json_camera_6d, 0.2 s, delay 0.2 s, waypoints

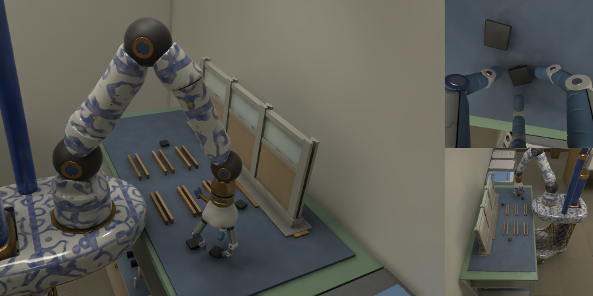R -15 256 1066, -10 85 52, 97 -3 23, 51, tips 0 -33 146, 29 17 147, -29 16 147. Base. Camera 818, 9 -85 -51
{"arm": {"position": [-0.015, 0.256, 1.066], "rotation": [-0.216, -0.524, 0.824, 0.972, -0.031, 0.235], "gripper": 0.051, "thumb": [0.000, -0.033, 0.146], "index": [0.029, 0.017, 0.147], "middle": [-0.029, 0.016, 0.147]}, "base": [0.000, 0.000, 0.000]}

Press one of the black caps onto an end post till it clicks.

{"arm": {"position": [-0.017, 0.275, 1.077], "rotation": [-0.220, -0.523, 0.824, 0.971, -0.035, 0.237], "gripper": 0.039, "thumb": [0.000, -0.027, 0.146], "index": [0.023, 0.013, 0.147], "middle": [-0.023, 0.014, 0.147]}, "base": [0.000, 0.000, 0.000]}
